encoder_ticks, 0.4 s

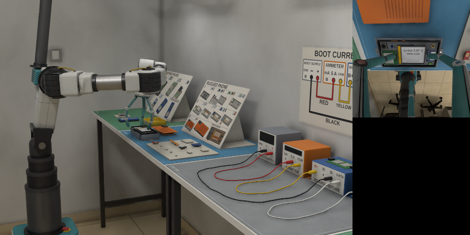R joints 100 32 -88 99 -81 96 8, 479 -46 60, -14 0 -99, -51 -86 7, 100, tips 0 -57 199, 49 28 199, -48 28 200. Torso joints 242. Base. Camera -232 -2102 518, 40 90 -19, 91 -41 0
3190,2415,1049,3172,1129,3146,2139,100,0,-57,199,49,28,199,-48,28,200,242,0,0,2048

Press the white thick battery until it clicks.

3189,2418,1048,3175,1118,3138,2143,78,0,-43,199,38,22,199,-38,22,200,242,0,0,2048
